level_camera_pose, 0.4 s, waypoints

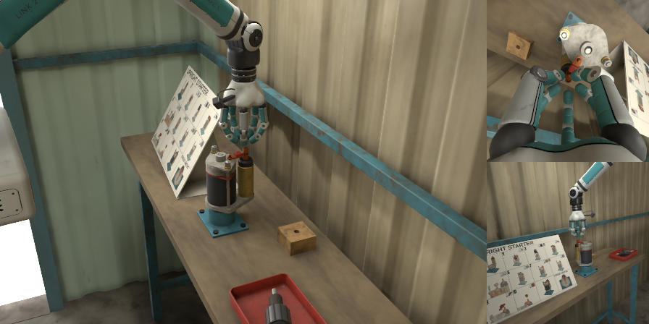R 1 518 1157, 0 100 0, 1 0 100, 27, tips 0 -22 147, 20 -7 146, 13 17 146, -12 18 147, -21 -6 147. Camera 757, 0 45 89, 100 0 0
R500630539500600500501500600027t500500500i500500500m500500500r500500500l500500500

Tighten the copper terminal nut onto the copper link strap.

R501632541500600500435500576027i501500500
